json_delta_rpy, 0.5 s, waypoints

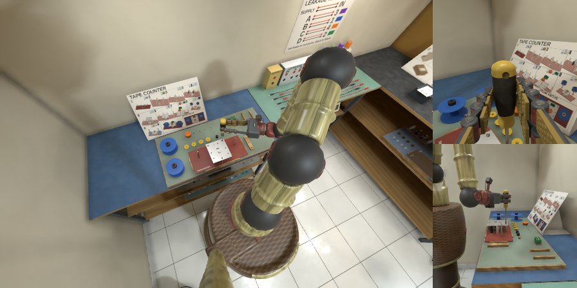R 449 -113 1038, 62 78 -11, 78 -62 0, 32. Camera 31 156 1728, 43 -23 -87, -47 -88 0

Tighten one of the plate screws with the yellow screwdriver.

{"arm": {"position": {"x": 0.4, "y": 0.8, "z": 0.0}, "rotation": {"roll": 0.1, "pitch": 1.4, "yaw": -0.8}, "grip": 0.00}}
